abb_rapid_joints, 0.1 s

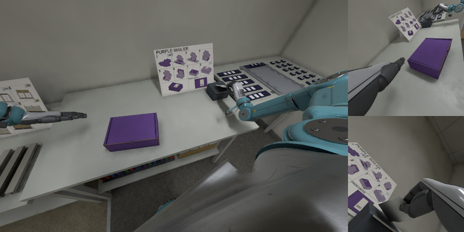R joints 64 85 -115 88 -59 -74 164, 455 -640 131, 79 -40 -45, 40 -21 89, 0, tips 16 43 123, 19 52 125, 4 51 125. L joints 103 25 -125 47 -29 61 135, 600 196 139, -35 -6 -94, -58 79 16, 28, tips 55 -104 74, 26 -140 101, 4 -153 102. Torso joints 288. Base. Head -33 50. Camera 140 -42 559, 54 -35 -77, -54 -84 0
T_ROB_R: MoveAbsJ [64.2,84.7,-115.4,88.2,-58.8,-74.1,163.5], vmax, fine, tool0;
T_ROB_R: g_MoveTo 0.0;
T_ROB_R: Set_thumb [16.1,42.7,123.1];
T_ROB_R: Set_index [18.6,52.3,124.6];
T_ROB_R: Set_middle [4.0,50.7,124.9];
T_ROB_L: MoveAbsJ [103.4,25.1,-125.0,46.9,-28.9,60.9,135.0], vmax, fine, tool0;
T_ROB_L: g_MoveTo 28.1;
T_ROB_L: Set_thumb [55.4,-103.6,74.1];
T_ROB_L: Set_index [26.2,-140.5,100.8];
T_ROB_L: Set_middle [4.1,-153.0,101.8];
Set_torso [287.9];
Set_base [0.0,0.0,0.0];
Set_head [-33.0,50.0];

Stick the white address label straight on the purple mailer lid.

T_ROB_R: MoveAbsJ [67.3,91.1,-112.1,94.8,-59.3,-67.6,158.8], vmax, fine, tool0;
T_ROB_R: Set_thumb [17.9,67.4,111.1];
T_ROB_R: Set_index [19.7,34.8,116.2];
T_ROB_R: Set_middle [4.9,41.4,120.1];
T_ROB_L: g_MoveTo 28.2;
T_ROB_L: Set_thumb [56.2,-103.7,74.7];
T_ROB_L: Set_index [26.4,-143.3,97.0];
T_ROB_L: Set_middle [4.1,-153.1,101.7];
Set_base [0.0,0.2,0.0];
